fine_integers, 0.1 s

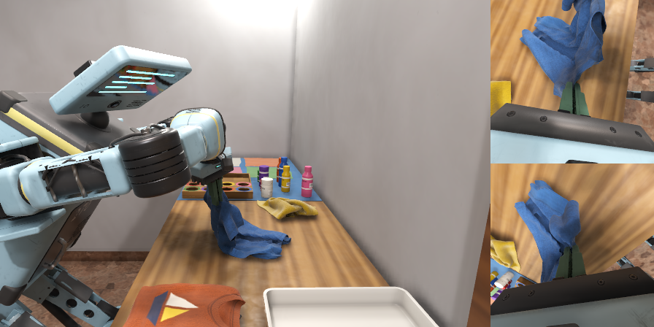R 468 -19 158, 12 18 -98, -69 -69 -21, 3. L 463 194 144, 12 -55 -83, -99 -4 -12, 2. Base. Camera 513 -883 455, 4 98 -22, 100 -3 2
46824,-1864,15840,-27075,11198,-665,304,46289,19355,14357,19351,-19332,7032,243,0,0,0

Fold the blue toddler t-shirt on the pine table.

47570,-3384,17832,-26270,12362,-1012,0,47398,18860,16570,19829,-19571,7283,0,-2,-10,2
